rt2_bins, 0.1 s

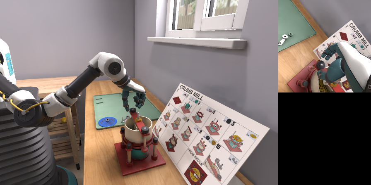R 559 -470 199, 0 0 -100, 98 18 0, 41, tips 15 19 124, 24 75 125, 6 75 125, -10 40 66, -22 39 59. Base. Camera 298 -992 490, 45 82 -36, 88 -48 1

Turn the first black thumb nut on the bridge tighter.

0 128 128 125 128 128 128 146 128 128 128 128 128 128 128 128 128 128 128 128 128 128 128 128 128 128
